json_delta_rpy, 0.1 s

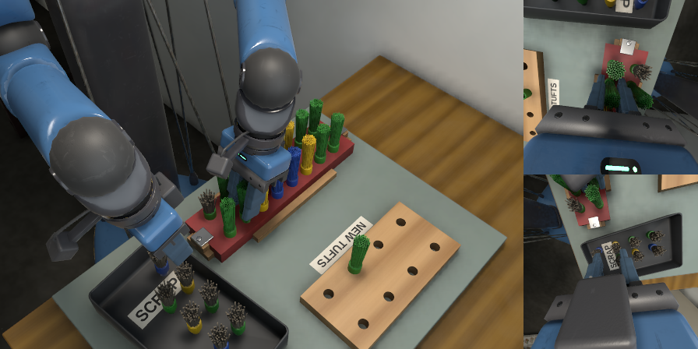R 372 -199 955, -1 24 -97, 100 3 0, 33. L 354 -59 890, 1 -24 -97, -100 -4 0, 23. Base. Camera 717 -353 1549, -46 42 -78, 68 74 0

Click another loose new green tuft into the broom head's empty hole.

{"left": {"position": {"x": 0.1, "y": -0.1, "z": -0.9}, "grip": 0.00}}
